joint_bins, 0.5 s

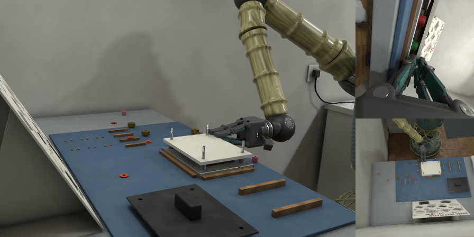R joints 125 8 37 130 1 87 -123, 706 67 42, 96 30 -1, 1 -1 100, 8. Torso joints 421. Base. Camera 1013 1026 342, -19 -95 -24, -98 19 3

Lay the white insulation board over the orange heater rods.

129 128 128 128 128 127 128 51 128 128 128 128
